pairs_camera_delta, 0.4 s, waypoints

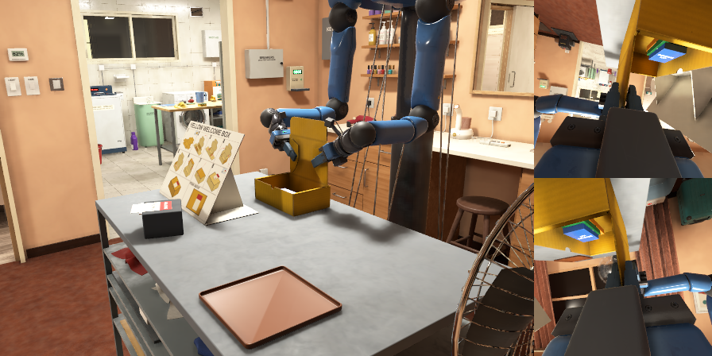R 105 -79 1529, 43 70 -58, 87 -15 46, 10. L 172 -53 1427, -49 34 80, -81 17 -56, 17. Base. Camera 1316, -3 -96 -26

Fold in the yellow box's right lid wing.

R: position x=+0 y=+0 z=+0 rotation rx=-0.1 ry=-0.1 rz=+0.0 grip=-10 | L: position x=+0 y=+0 z=+0 rotation rx=+0.0 ry=+0.4 rz=+0.1 grip=+28 | base forward=+0 left=+0 turn_left=+0.0
